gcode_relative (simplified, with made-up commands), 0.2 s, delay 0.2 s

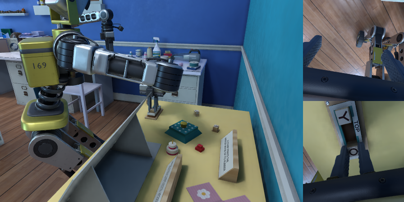R 363 -96 41, 0 0 -100, 76 -65 0, 17. L 264 338 240, 0 0 -100, 0 -100 0, 110. Base. Camera 33 -921 459, 34 86 -39, 93 -37 -1

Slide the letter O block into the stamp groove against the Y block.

T1 G91 G1 X9.2 Y10.4 Z0.0 A0.0 B0.0 C0.0 S0.0
